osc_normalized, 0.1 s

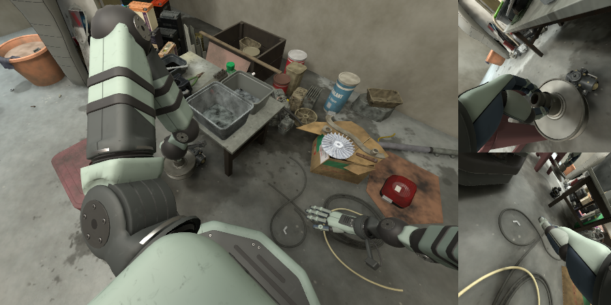R 448 -91 101, 1 -6 -100, -8 100 -6, 24, tips 47 87 63, 22 118 84, 4 129 86, -15 122 81. L 262 465 186, 0 0 -100, -17 -99 0, 25, tips 13 -20 104, 20 -58 105, 6 -57 105, -8 -36 47. Head 43 56. Camera 105 50 805, 41 38 -83, 68 -73 0

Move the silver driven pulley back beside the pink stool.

[0.000, 0.000, 0.000, 0.000, 0.000, 0.000, 0.40, 0.000, 0.000, 0.000, 0.000, 0.000, 0.000, 0.000, 0.000, 0.000, 0.000, 0.000, 0.000, 0.006, 0.126, 0.000, 0.000, 0.003, -0.026, 0.76, 0.000, 0.000, 0.000, 0.000, 0.000, 0.000, 0.000, 0.000, 0.000, 0.000, 0.000, 0.000, 0.000, 0.000]
